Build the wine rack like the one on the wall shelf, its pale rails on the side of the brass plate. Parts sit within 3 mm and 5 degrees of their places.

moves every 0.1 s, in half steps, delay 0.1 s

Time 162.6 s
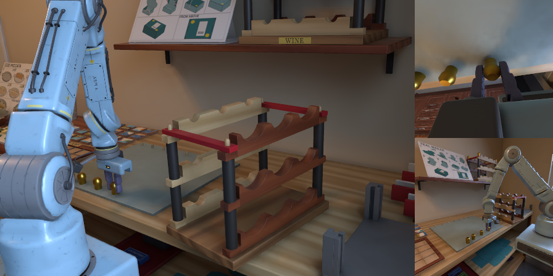C517 R427612514500600500579500439024e431486480

R568432494500504500500
R576428493
R578428494500502500500
R578428494500504500500
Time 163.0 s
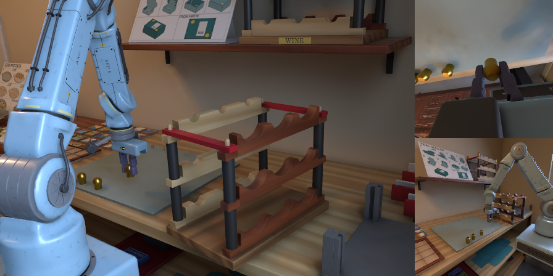C517 R441598513499600500578501437024e440479468

R581428493498504499500
R581430493
R582430492500504500500
R580432491
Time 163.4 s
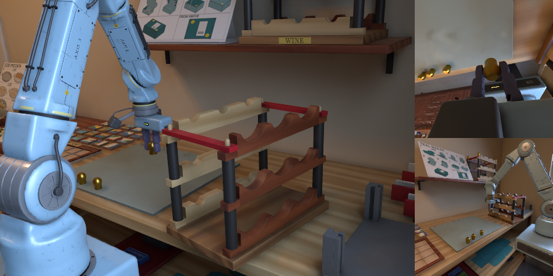C517 R458582512500600500577500436024e444473455

R582432492500504500500
R583436490
R583436490498502499500
R584436488500504497500
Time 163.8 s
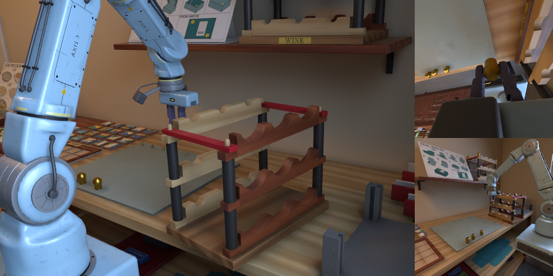C517 R477567510499600500575501434024e447471448

R587438488
R588442486500502500500
R589444485499504502500
R592448481500504500500
